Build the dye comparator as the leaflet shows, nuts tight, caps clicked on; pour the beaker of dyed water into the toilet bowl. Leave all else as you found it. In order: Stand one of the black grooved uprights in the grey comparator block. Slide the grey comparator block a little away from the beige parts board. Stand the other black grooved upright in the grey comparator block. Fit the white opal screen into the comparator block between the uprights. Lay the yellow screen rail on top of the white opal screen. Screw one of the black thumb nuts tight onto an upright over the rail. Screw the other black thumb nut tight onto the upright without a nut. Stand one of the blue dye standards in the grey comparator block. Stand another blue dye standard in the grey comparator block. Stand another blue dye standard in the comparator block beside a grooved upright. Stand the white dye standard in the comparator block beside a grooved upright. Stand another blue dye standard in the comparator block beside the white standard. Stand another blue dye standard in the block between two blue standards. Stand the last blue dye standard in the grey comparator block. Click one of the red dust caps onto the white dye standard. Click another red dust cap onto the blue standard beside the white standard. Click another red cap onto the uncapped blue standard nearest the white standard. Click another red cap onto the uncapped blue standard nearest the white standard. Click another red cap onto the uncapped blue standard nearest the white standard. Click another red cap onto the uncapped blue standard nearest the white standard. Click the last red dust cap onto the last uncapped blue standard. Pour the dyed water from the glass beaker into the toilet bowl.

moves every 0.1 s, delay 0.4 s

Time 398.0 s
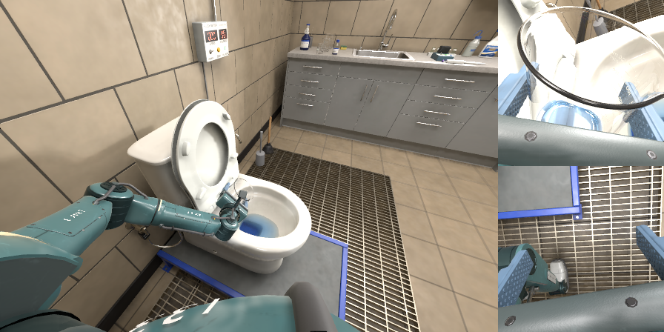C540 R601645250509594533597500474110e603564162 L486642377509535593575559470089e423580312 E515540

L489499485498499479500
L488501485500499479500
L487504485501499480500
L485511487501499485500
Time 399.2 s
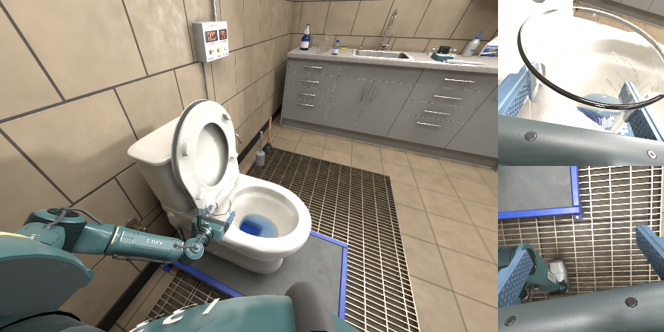C540 R601645250509594533597500474110e603565162 L472651362528531591595501470089e403583298 E515540

hold
L500501499500500499521
hold
L500500500500500500500
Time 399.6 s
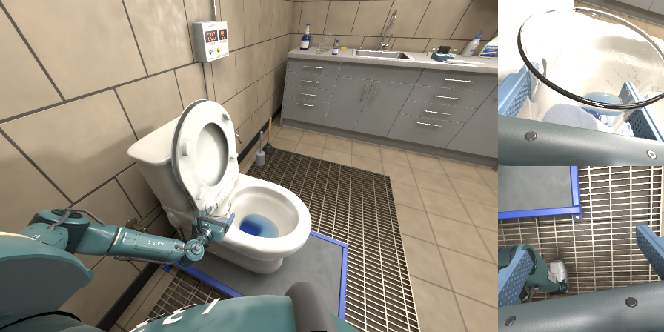C540 R601645250509594533597500474110e603564162 L472653362528531591595501470089e404584298 E515540

hold
L496499500
L492494488
L487489472
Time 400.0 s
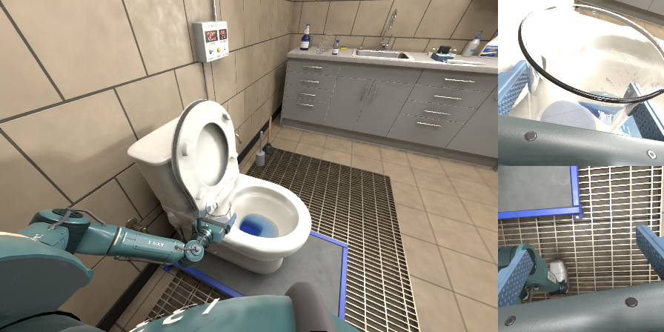C540 R601645250509594533597500474110e603564162 L472653362529531591595500470106e404584298 E515540

L483486458
L484483452e477489485
L487478451e478487486
L490473453e480487486
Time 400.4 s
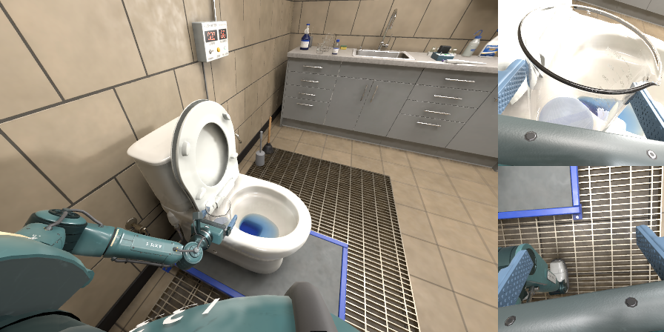C540 R601645250509594533597500474110e603564162 L471651359529531591595500470110e403584297 E515540

L489472460
L486474469
L490484483
L496494494
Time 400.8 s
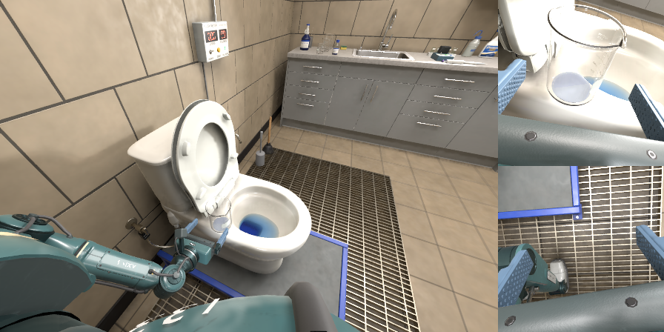C540 R601645250509594533597500474110e603564162 L465643339529531591595500470110e393579291 E515540

hold
hold
hold
hold
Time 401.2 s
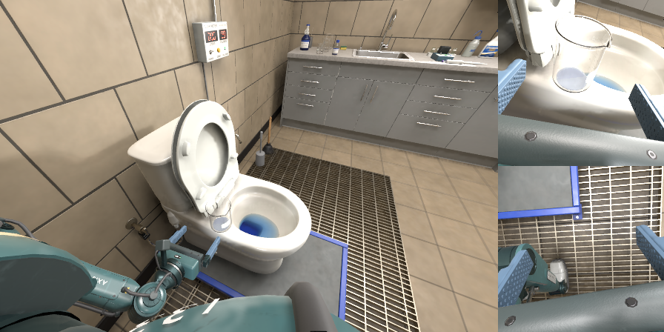C540 R601645250509594533597500474110e603565162 L461635328529531591595501470110e386574286 E515540

hold
L500501500
hold
hold
